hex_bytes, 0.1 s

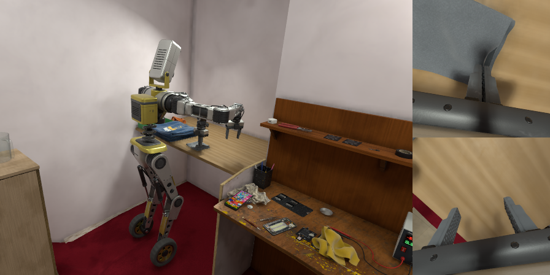R 209 513 1565, -5 98 17, 96 0 28, 70. L -7 628 1695, 0 100 0, 72 0 -70, 2. Base. Camera 1492, 2 32 95, 100 -6 0

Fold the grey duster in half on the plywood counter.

8008008008008008005CA801801832800800800FB0800800800
